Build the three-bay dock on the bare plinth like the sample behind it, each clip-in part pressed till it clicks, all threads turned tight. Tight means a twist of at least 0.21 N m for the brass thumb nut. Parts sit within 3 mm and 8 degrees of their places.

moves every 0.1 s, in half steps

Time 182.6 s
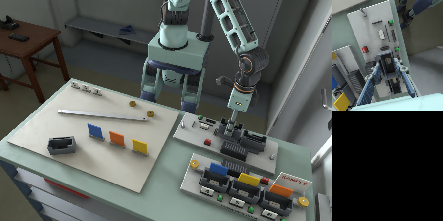C544 R569663399501600499540500592043e525542457

R497510503
R500514503500500503500
R499512501
R499512501
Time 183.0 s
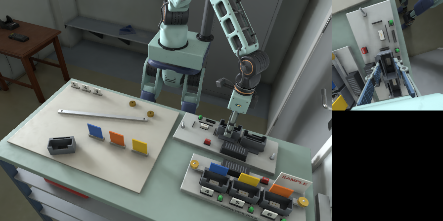C544 R569665399499600499539501592043e527543456

R499512501
hold
hold
hold
R500504500
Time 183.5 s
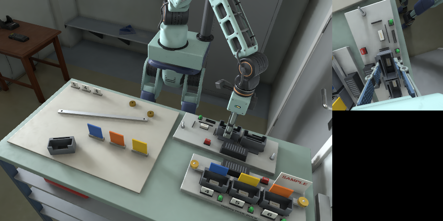C544 R569667400499600499539501592043e527544456

R500510500
R500512500
R500510500
R500508500
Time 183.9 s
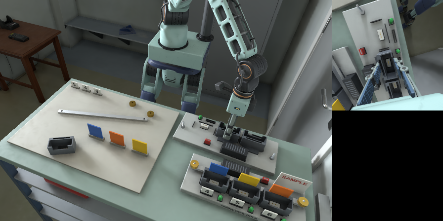C544 R569669400499600499539501592043e527545455

hold
R500502500
hold
R500502500500500500510
hold
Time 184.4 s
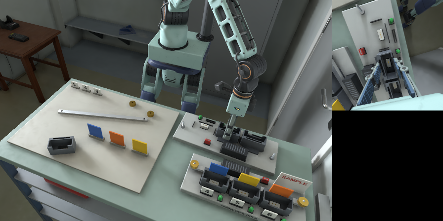C544 R569669400500600499539501592044e527545455

hold
hold
R500498500
R500486500
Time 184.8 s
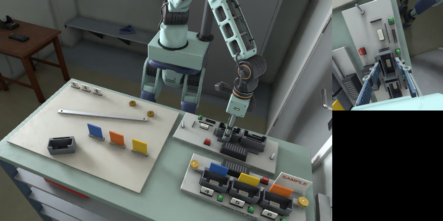C544 R569669400500600499539501592053e527545455

R499468499
R490444498500502500500
R473432498500508500500
R437446493500520500500
